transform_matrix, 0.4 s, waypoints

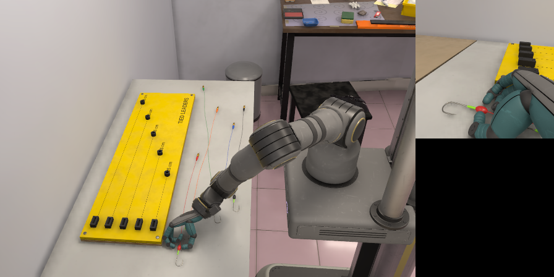R 464 189 -1, 6 69 -72, 100 -6 2, 7, tips 15 25 90, 15 54 91, 5 37 63. Base. Camera 279 860 935, 10 -77 -63, -99 -10 -4
matrix: 0.028 0.998 0.061 0.464 0.717 -0.063 0.694 0.189 0.696 0.025 -0.717 -0.001; gripper: 0.007; thumb: 0.015 0.025 0.090; index: 0.015 0.054 0.091; middle: 0.005 0.037 0.063
base: 0.000 0.000 0.000

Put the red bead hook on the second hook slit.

matrix: 0.027 0.998 0.055 0.464 0.717 -0.058 0.694 0.189 0.696 0.021 -0.718 -0.001; gripper: 0.000; thumb: 0.015 0.030 0.090; index: 0.015 0.049 0.091
